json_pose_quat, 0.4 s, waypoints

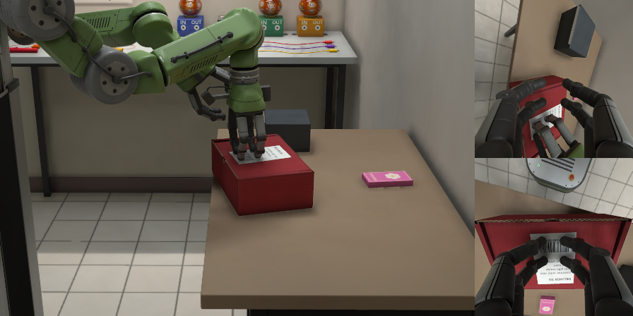R 429 75 93, 3 1 -100, -31 95 0, 20, tips 18 -18 146, 18 17 146, -18 17 146, -18 -18 146. L 376 200 150, 60 23 -77, 73 24 64, 24, tips 18 20 147, 18 -20 147, -18 -20 146, -18 20 147. Base. Camera 481 -1369 625, -5 93 -36, 100 5 0
{"right": {"position": [0.429, 0.075, 0.093], "rotation": [0.018, -0.157, 0.987, 0.001], "gripper": 0.020, "thumb": [0.018, -0.018, 0.146], "index": [0.018, 0.017, 0.146], "middle": [-0.018, 0.017, 0.146], "ring": [-0.018, -0.018, 0.146]}, "left": {"position": [0.376, 0.200, 0.150], "rotation": [0.186, 0.547, 0.765, 0.286], "gripper": 0.024, "thumb": [0.018, 0.020, 0.147], "index": [0.018, -0.020, 0.147], "middle": [-0.018, -0.020, 0.146], "ring": [-0.018, 0.020, 0.147]}, "base": [0.000, 0.000, 0.000]}

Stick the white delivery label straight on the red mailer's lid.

{"right": {"position": [0.429, 0.074, 0.086], "rotation": [0.015, -0.157, 0.987, 0.001], "gripper": 0.003, "thumb": [0.018, -0.010, 0.144], "index": [0.018, 0.006, 0.142], "middle": [-0.018, 0.006, 0.142], "ring": [-0.018, -0.006, 0.142]}, "left": {"position": [0.376, 0.200, 0.149], "thumb": [0.019, 0.020, 0.146], "ring": [-0.018, 0.021, 0.147]}}
